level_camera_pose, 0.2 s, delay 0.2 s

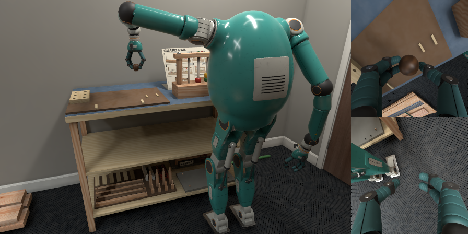R 683 823 1229, -22 94 25, 98 21 6, 39, tips 0 -29 145, 12 28 147, -12 28 147. L -236 241 1432, -1 100 0, 94 1 -35, 34, tips 0 26 145, 12 -26 146, -12 -25 146. Base. Camera 1237, 0 37 93, 100 1 0
R671706557478594525598521506039t500500500i500500500m500500500 L441560608499600500594501465034t500500500i500500500m500500500 B500500500

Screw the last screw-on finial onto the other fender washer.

R671706557478594525598521506040 L466546612500600500598500481019t500488496i500510498m500510498
